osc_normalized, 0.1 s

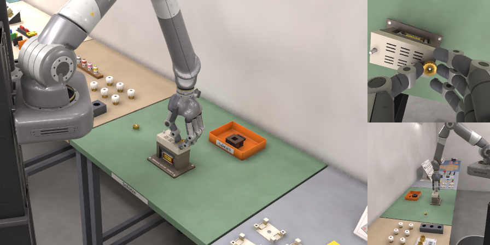R 486 167 130, 0 0 -100, 68 -73 0, 20, tips 0 -21 176, 30 15 177, 0 23 179, -30 14 177. Base. Camera 62 -1297 1123, 24 82 -52, 97 -25 4

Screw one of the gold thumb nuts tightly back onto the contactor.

[0.002, 0.002, 0.000, 0.001, 0.001, -0.352, 0.93, 0.000, 0.000, 0.000, 0.000, 0.000, 0.000, 0.000, 0.000, 0.000, 0.000, 0.000, 0.000, 0.000, 0.000, 0.000]
